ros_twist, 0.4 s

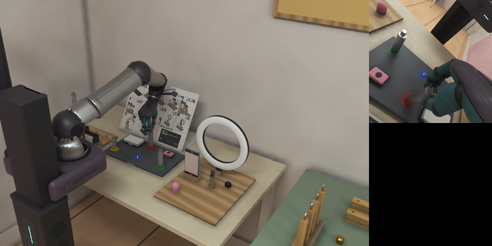R 570 53 870, 0 0 -100, -99 -16 0, 17, tips 15 30 124, 23 61 125, 6 63 125, -10 42 57, -22 41 52. Base. Camera -679 -1016 1781, 72 50 -47, 58 -81 2

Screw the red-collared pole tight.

twist: {linear: {x: 0.001, y: 0.002, z: -0.002}, angular: {x: -0.01, y: 0.00, z: -0.02}}
gripper: {position: 0.026}
thumb: {thumb_x: -0.001, thumb_y: -0.035, thumb_z: 0.007}
index: {index_x: 0.002, index_y: 0.021, index_z: 0.004}
middle: {middle_x: 0.000, middle_y: 0.021, middle_z: 0.005}
ring: {ring_x: 0.000, ring_y: 0.000, ring_z: 0.000}
little: {little_x: 0.000, little_y: 0.000, little_z: 0.000}
cmd_vel: {linear: {x: 0.000, y: 0.000}, angular: {z: 0.000}}
